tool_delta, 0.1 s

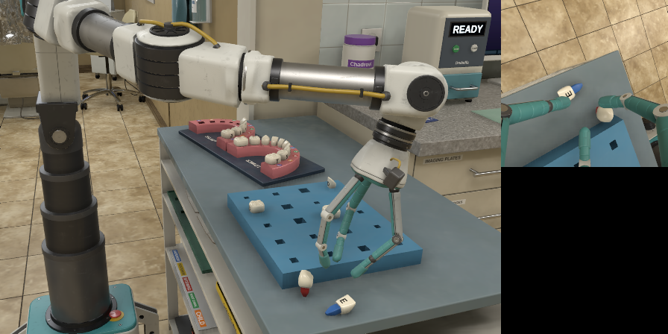R 151 446 717, -31 94 -12, -81 -20 56, 42, tips 0 -28 200, 24 14 199, -24 14 200. Base. Camera 527, 1 37 93, 100 -2 0

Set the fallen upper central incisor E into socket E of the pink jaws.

R508481525501502507499i500500500m500500500 B500500500
